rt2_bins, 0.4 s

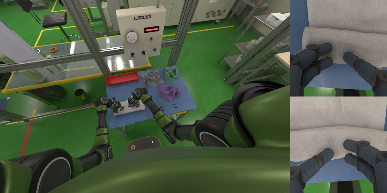R 462 -1 872, 0 1 -100, 0 -100 -1, 14, tips 0 -16 146, 12 15 147, -12 16 147. L 459 148 859, 0 -1 -100, 0 -100 1, 15, tips 0 16 145, 12 -18 148, -12 -15 146. Base. Camera 95 -15 1734, 45 -11 -88, -23 -97 0

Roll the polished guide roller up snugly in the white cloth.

0 128 128 128 128 128 128 226 128 128 128 128 128 128 128 128 128 138 128 128 128 128 128 224 128 128 128 128 129 127 128 128 128 128 128 128
